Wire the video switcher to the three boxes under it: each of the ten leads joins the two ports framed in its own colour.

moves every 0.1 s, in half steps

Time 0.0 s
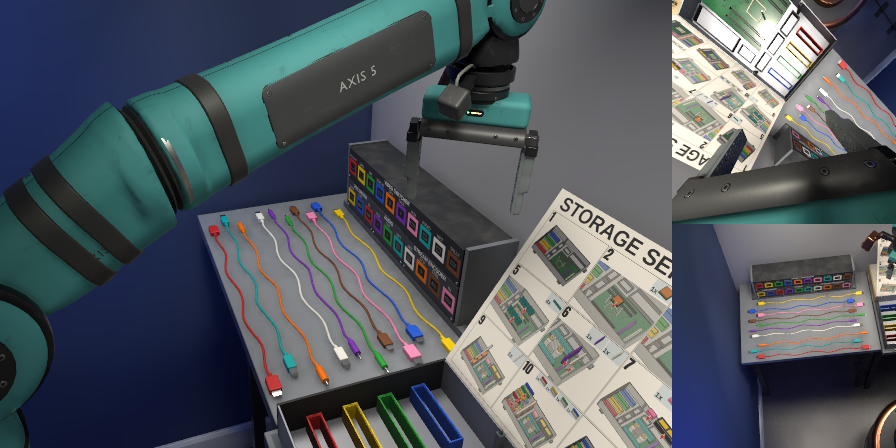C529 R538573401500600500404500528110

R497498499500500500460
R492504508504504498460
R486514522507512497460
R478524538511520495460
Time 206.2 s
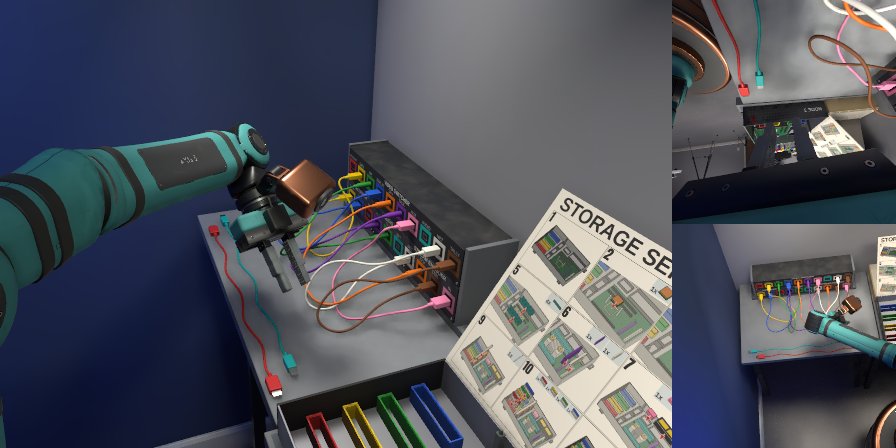C529 R487627433544571445579500562023

R475566430498544501500
R485582446498536501500
R494588463501528502500
R499580478501520502500
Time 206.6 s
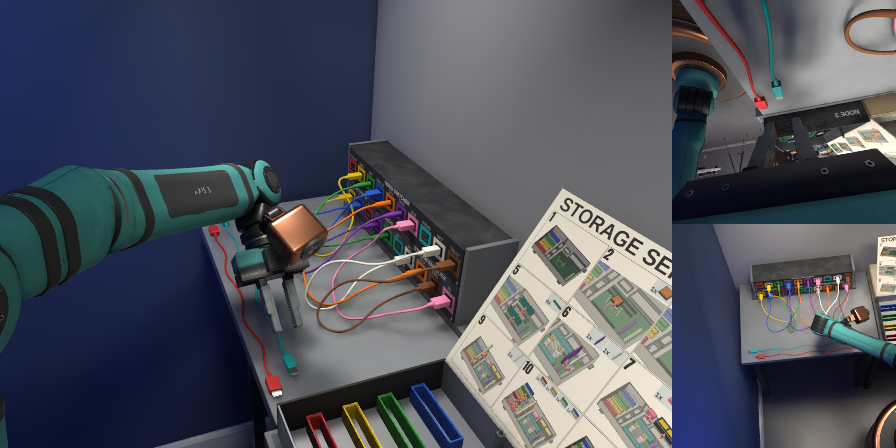C529 R484642423529571436591500541023

R501562487500514500500
R500538491
R500516496
hold
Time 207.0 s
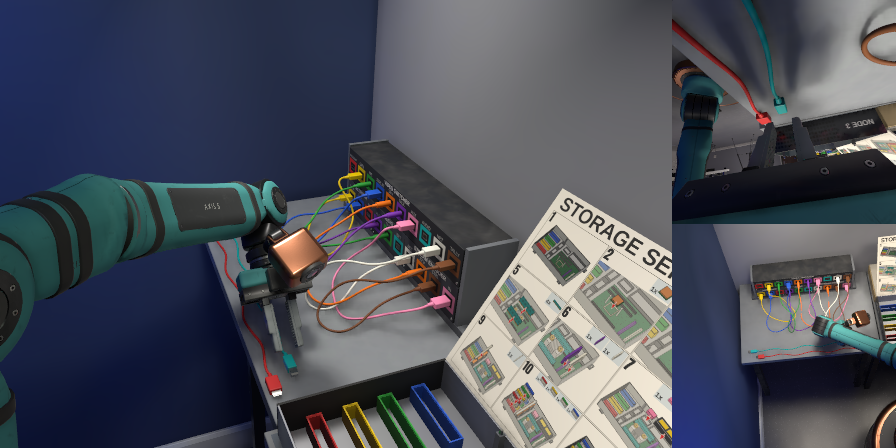C529 R484649422526571434593500537023

hold
hold
R500508500
R502518499501502502500
R502530499
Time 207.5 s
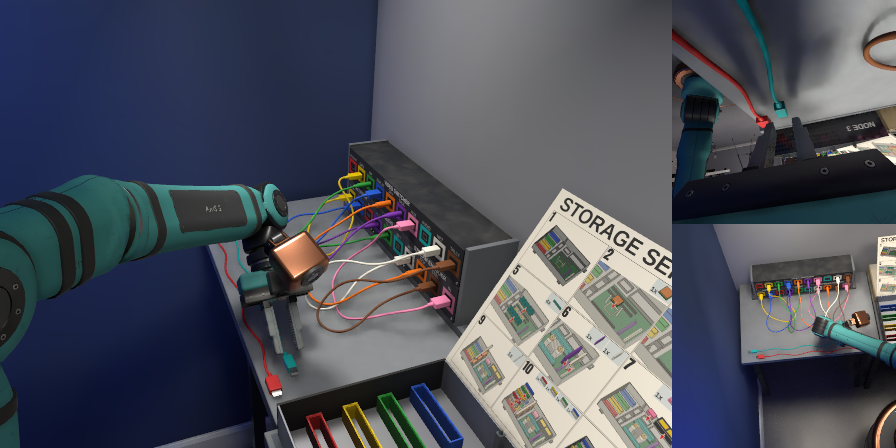C529 R484650422526571434593500537023

R501532497500502500500
R499528498
R499522498
hold
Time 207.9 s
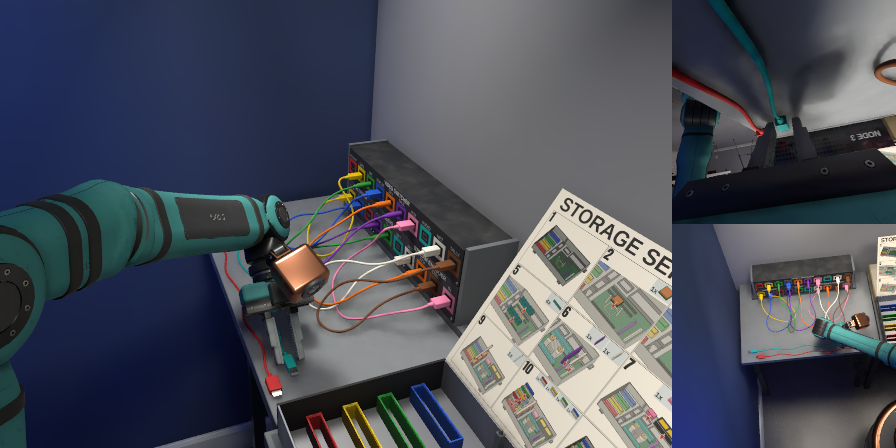C529 R484656422525571434593500536023

hold
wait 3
R499500498500500500476
hold
hold
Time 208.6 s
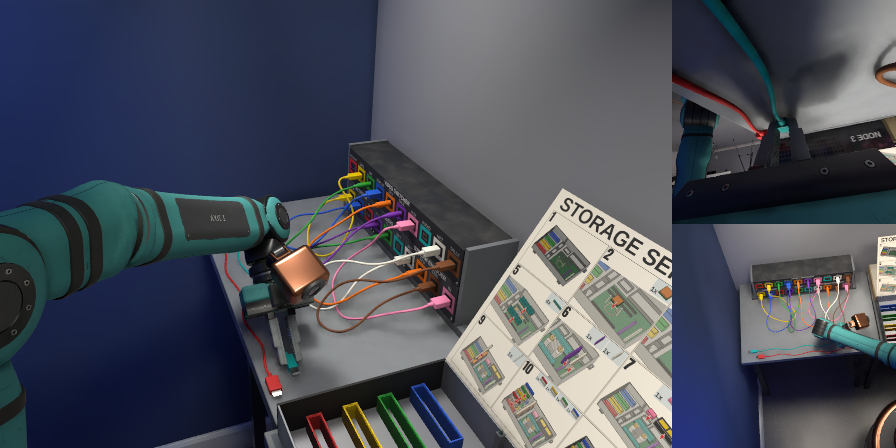C529 R484656422525571434593500536014

hold
R499492498501496502500
R501476502501490502500
R502454504500480500500
R505432506502470499500
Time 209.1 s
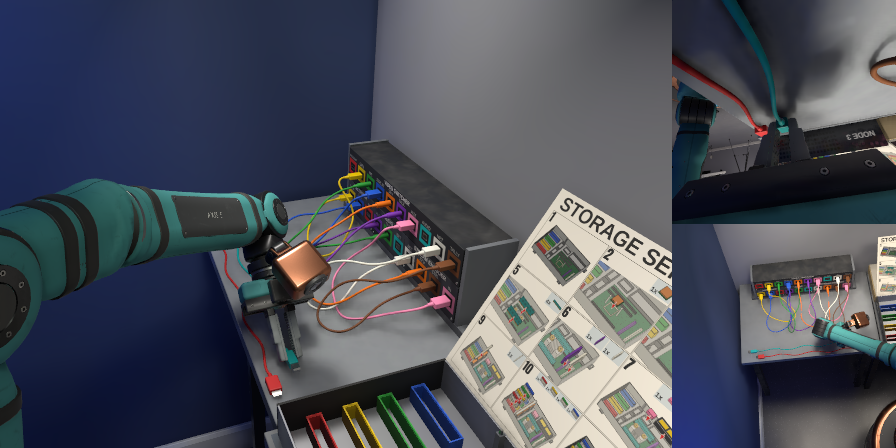C529 R485653423528571435591501541014

R508418512502462499500
R513410520502456499500
R518414531499454498500
R524420544499452498500
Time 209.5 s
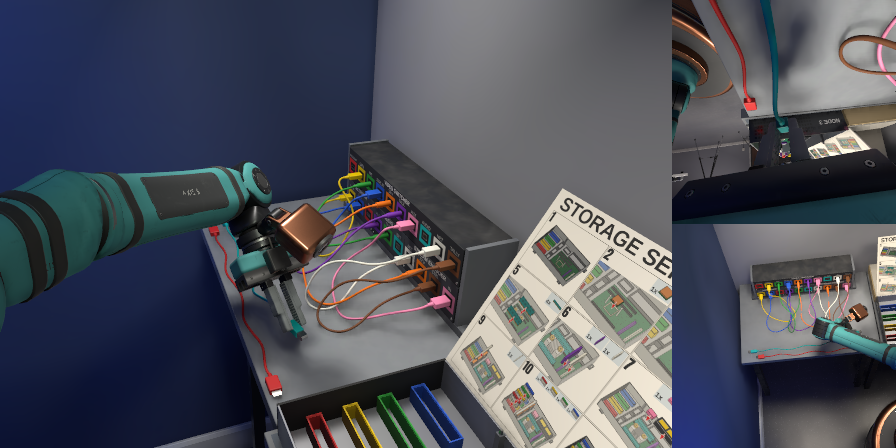C529 R487639426543571444579501562014

R529430555499452498500
R534436566502452499500
R539440572502452499500
R541444578502450499500
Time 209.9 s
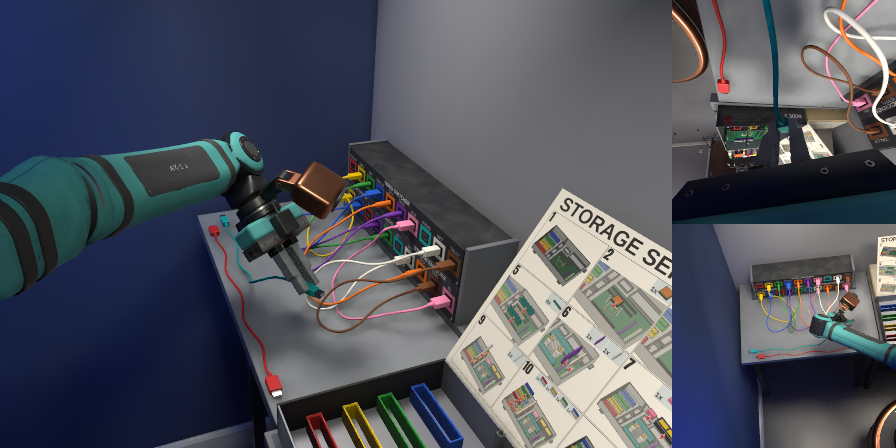C529 R492629435555571456561501579014

R542448580502450499500
R542450584502450499500
R543454586502452499500
R543460591502452499500
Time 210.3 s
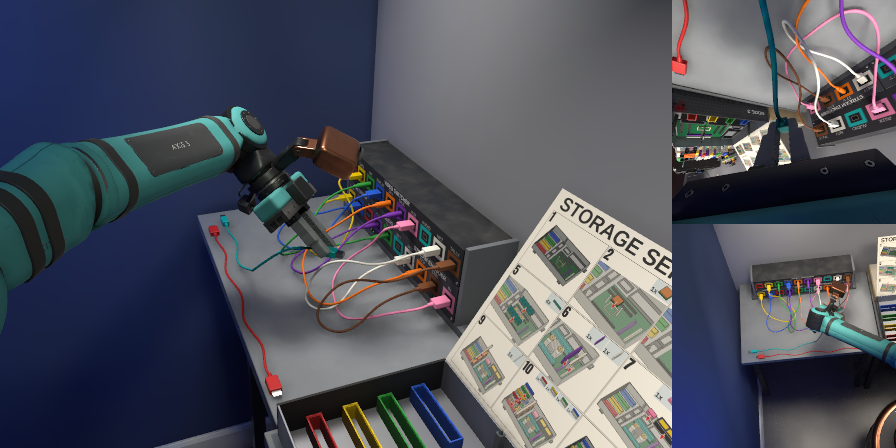C529 R500620451566571476532501595014

R541468596502452499500
R541474602502450499500
R541482607502450499500
R541488611502450499500
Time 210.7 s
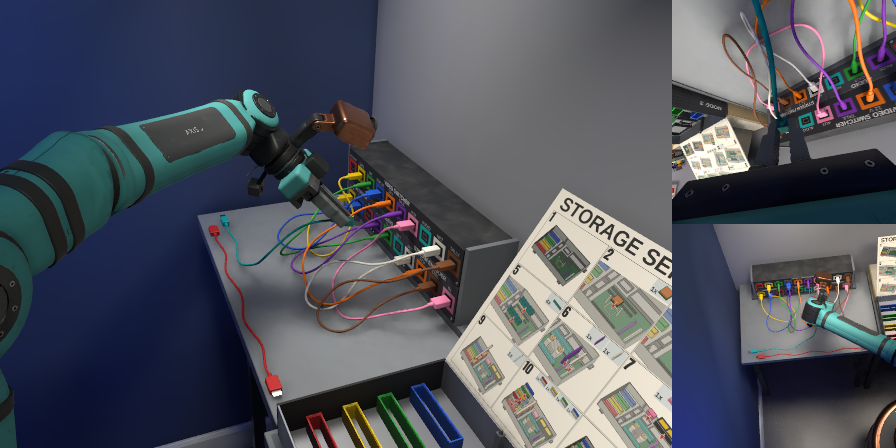C529 R506615466570571494508501600014

R538490610502452499500
R537494608502454499500
R532498597502460499500
R528508582504466500500
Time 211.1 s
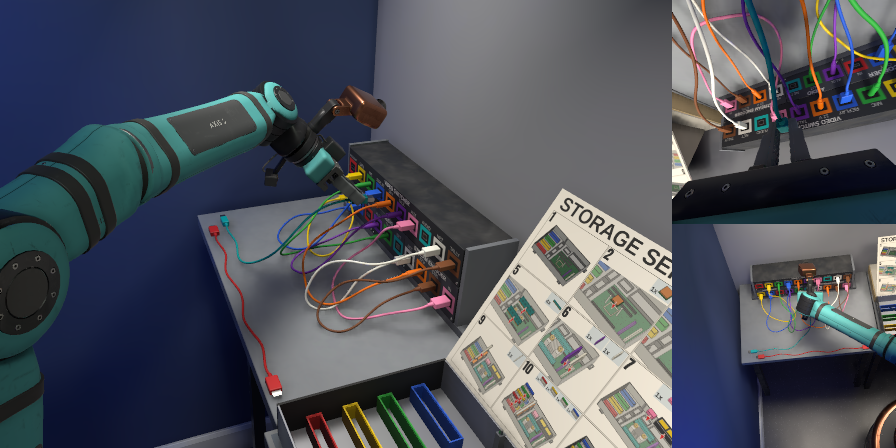C529 R513614487569571515477502597014

R522524560503474501500
R515544539503482501500
R512570523502488499500
R506594508
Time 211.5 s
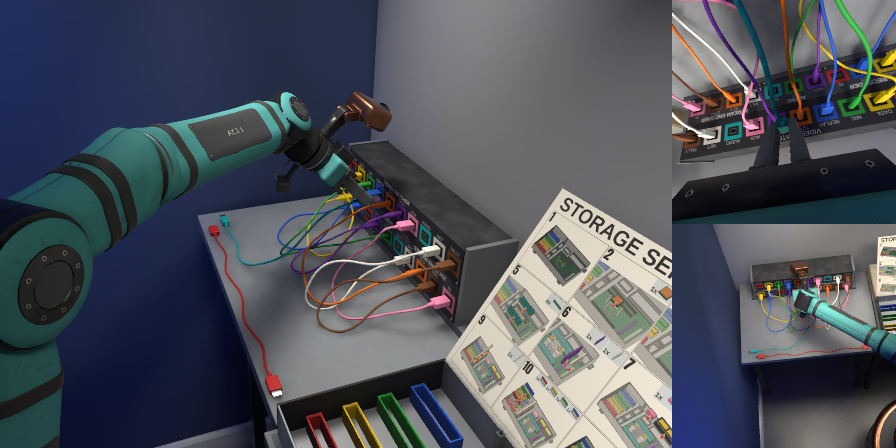C529 R517621496566571524465501594014

R507608497
R515608489
R522592481
R530570478
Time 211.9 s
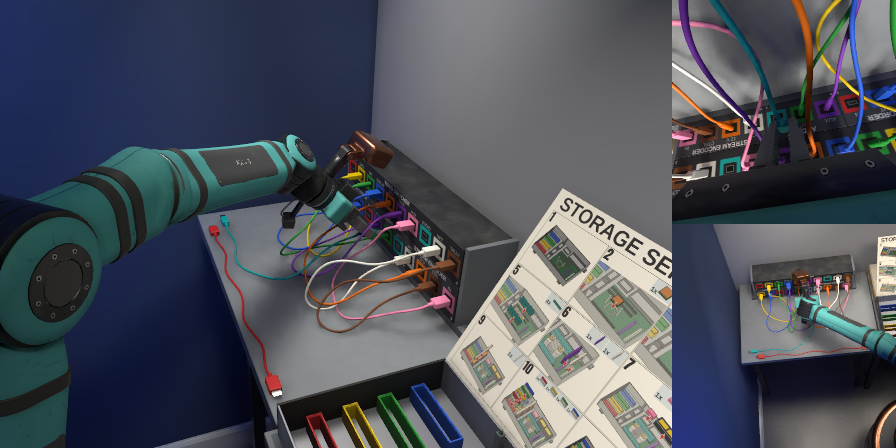C529 R519639495566571525464500593014

R533546481
R535526491
R528510499
R516502502
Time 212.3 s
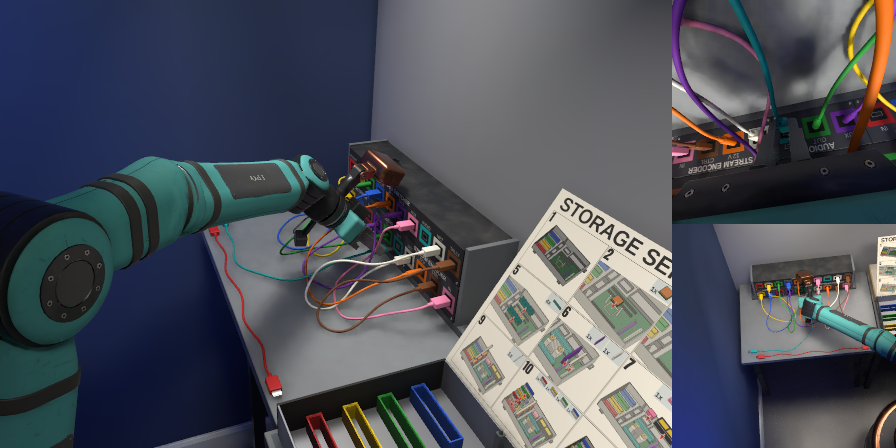C529 R525645493566571525464500593014

hold
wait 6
R500496500
R504496500
R508496503
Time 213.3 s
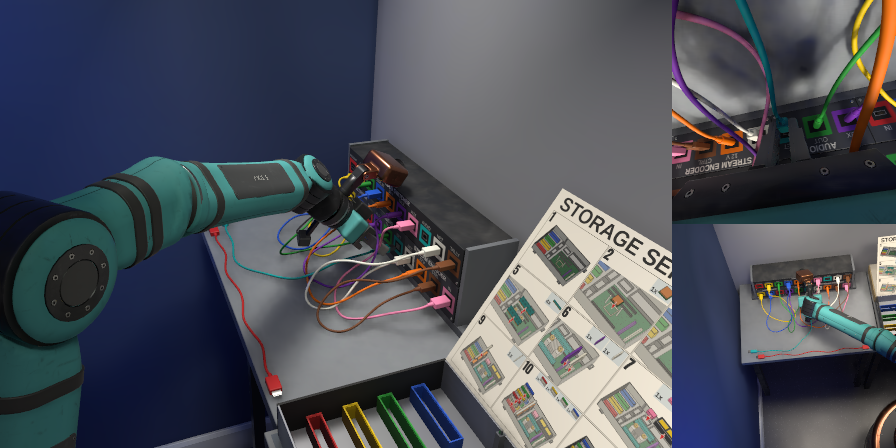C529 R526645493566571525464500593014

R510496502
R511498504
R511498504
R511498504
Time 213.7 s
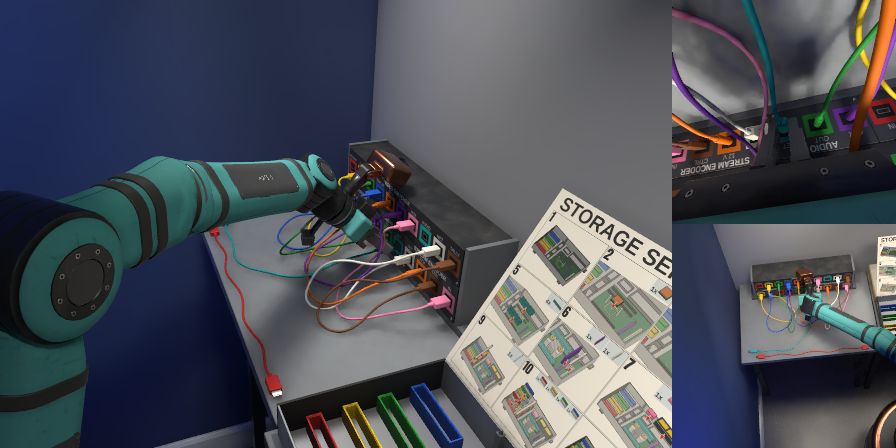C529 R528645494566571525464500593014

R510498502
R512498503
R513498505
R516498506
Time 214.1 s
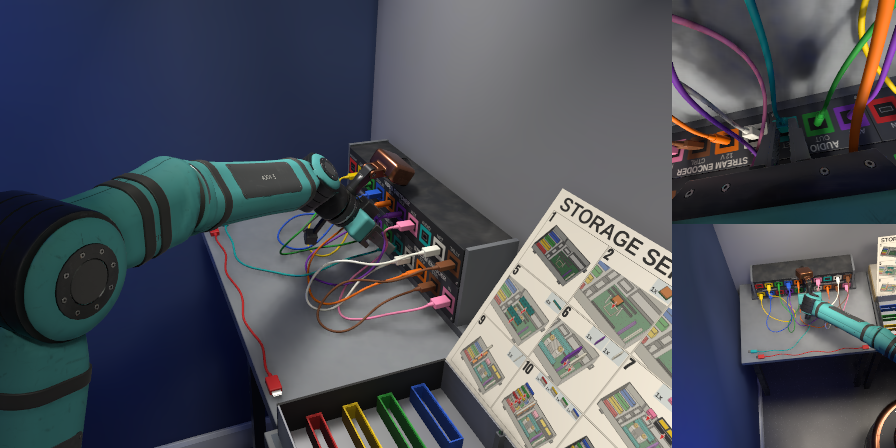C529 R529645494566571525464500593014

R516498506
R518498507502500499500
R521498508
R524500509
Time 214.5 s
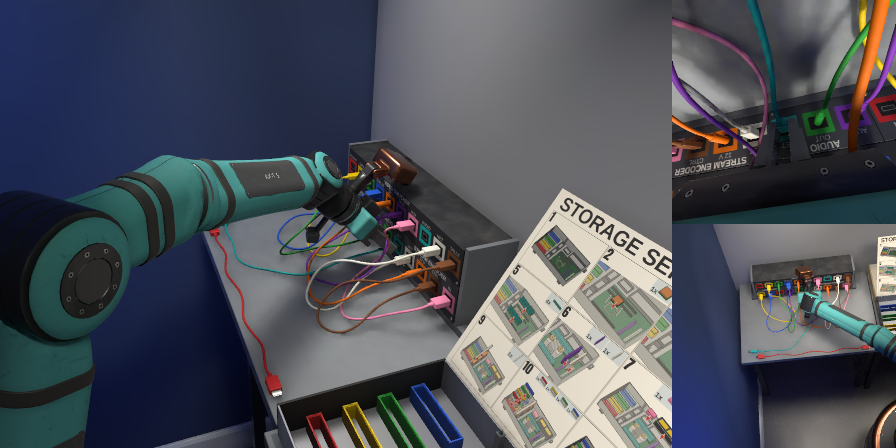C529 R530645495565572524465501594014

R524500509
R501498497500500500500
R500498500502500499500
hold
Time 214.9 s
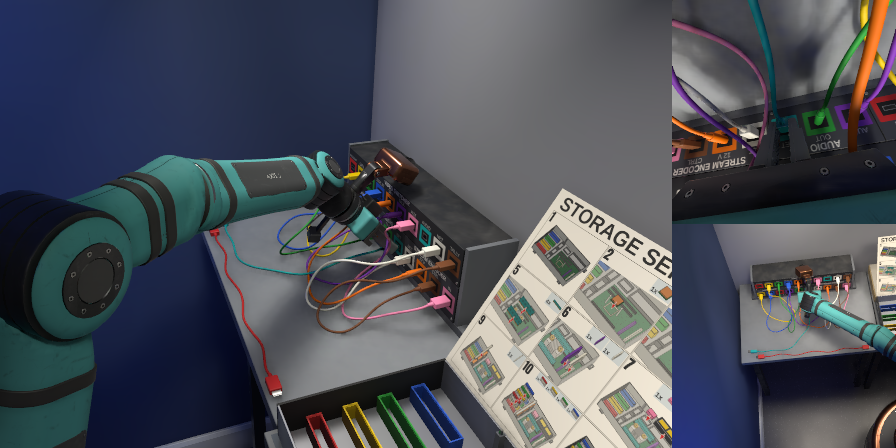C529 R530645495565572524465501594014

hold
hold
hold
R502498499501498497510
hold
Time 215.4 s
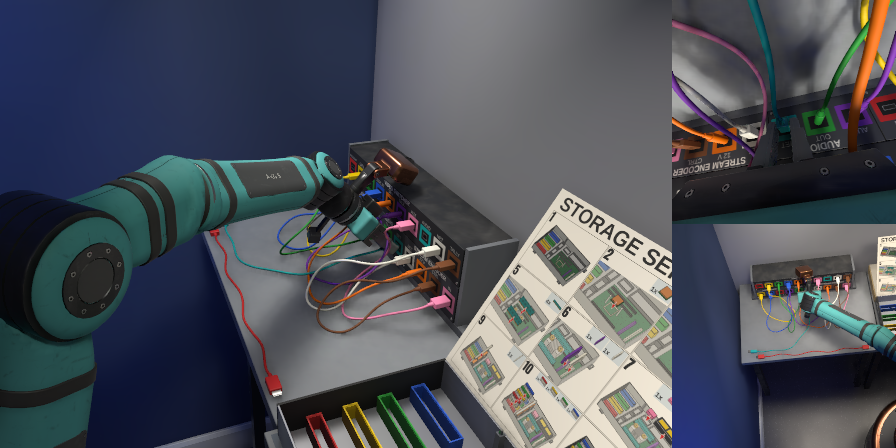C529 R530645495566571525464500593024

R499498498
R497498497
R491496495
R483492492
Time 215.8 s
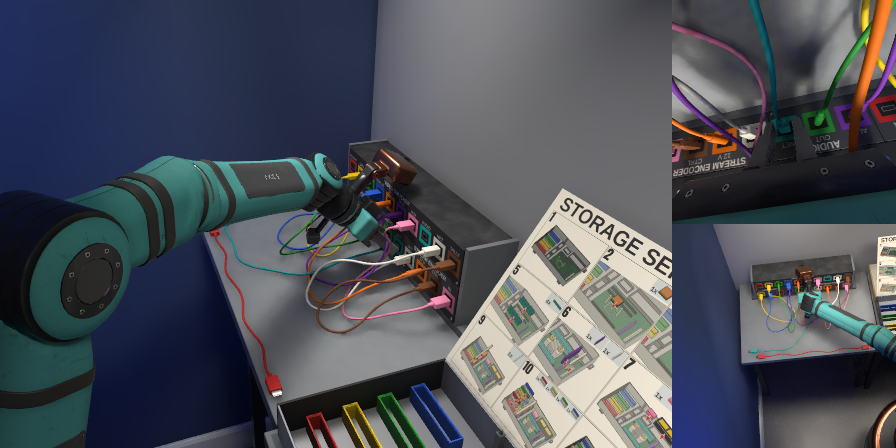C529 R530645495566571525464500593024

R471484489
R456468489
R444450492
R442426502
